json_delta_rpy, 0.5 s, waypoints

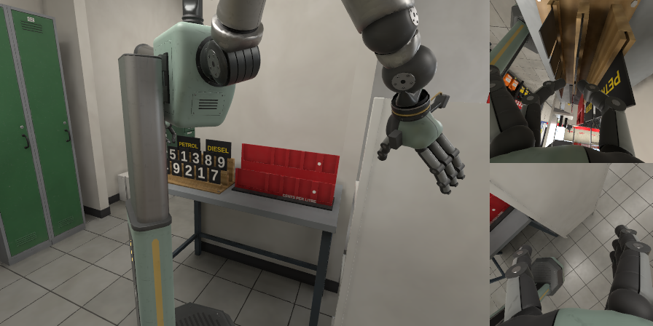R 354 -562 383, 58 8 -81, 0 -100 -10, 126, tips 0 -75 145, 23 74 147, 0 74 147, -23 74 147. L 144 683 213, 20 -46 -87, 83 55 -9, 17, tips 0 18 144, 23 -103 129, 0 -17 147, -23 -103 129. Base. Camera -239 -831 529, 49 82 -28, 86 -50 4

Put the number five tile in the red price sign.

{"right": {"position": {"x": -0.4, "y": 0.3, "z": 0.2}, "rotation": {"roll": -0.1, "pitch": -0.1, "yaw": 0.0}}, "left": {"position": {"x": 6.6, "y": 1.0, "z": -37.7}, "rotation": {"roll": 0.3, "pitch": 0.1, "yaw": 0.1}, "thumb": {"thumb_x": 0.0, "thumb_y": -0.1, "thumb_z": 0.0}, "index": {"index_x": 0.0, "index_y": -0.1, "index_z": 0.2}, "middle": {"middle_x": 0.0, "middle_y": -0.3, "middle_z": 0.1}, "ring": {"ring_x": 0.0, "ring_y": -0.1, "ring_z": 0.2}}, "base": {"forward": 0.1, "left": -0.5, "turn_left": 0.0}}
